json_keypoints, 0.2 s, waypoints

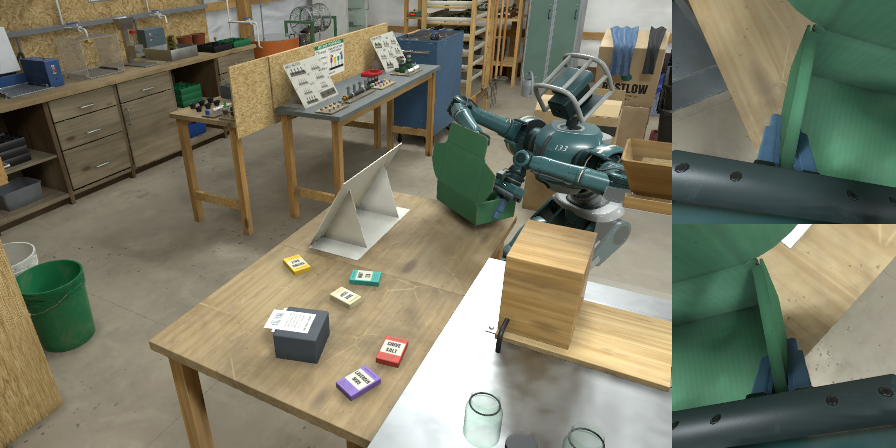R 507 -61 867, 51 1 -86, 1 -100 0, 9. L 496 180 866, 49 1 -87, 2 -100 0, 9. Base. Camera 1579 1504 1696, -31 -83 -46, -93 37 -4
{"right": {"points": [445.4, -61.9, 970.3, 506.3, -46.2, 867.1, 506.7, -75.1, 867.0]}, "left": {"points": [437.2, 179.1, 970.2, 496.5, 165.2, 865.8, 496.0, 194.2, 865.6]}, "base": [0.0, 0.0, 0.000]}

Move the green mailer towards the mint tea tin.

{"right": {"points": [446.2, -64.2, 994.5, 507.2, -51.3, 891.2, 507.4, -75.7, 891.1]}, "left": {"points": [438.0, 181.3, 994.7, 497.3, 169.7, 890.3, 496.9, 194.0, 890.2]}, "base": [0.1, -0.1, 0.000]}
